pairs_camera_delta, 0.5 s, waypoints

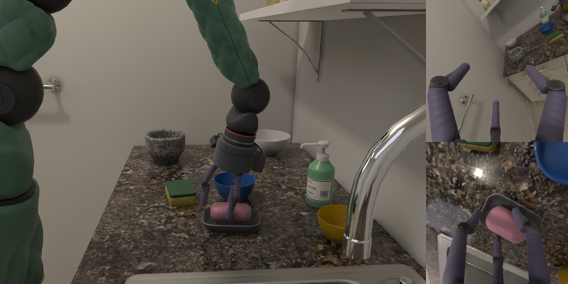R 18 135 821, -23 93 29, 55 -12 82, 63. L -631 -225 1047, 94 4 35, 30 45 -84, 102. Camera 410, 0 -96 -28

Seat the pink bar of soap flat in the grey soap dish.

R: position x=+0 y=+10 z=+3 rotation rx=-0.1 ry=+0.4 rz=+0.2 grip=+10 | L: rotation rx=+0.1 ry=+0.0 rz=-0.1
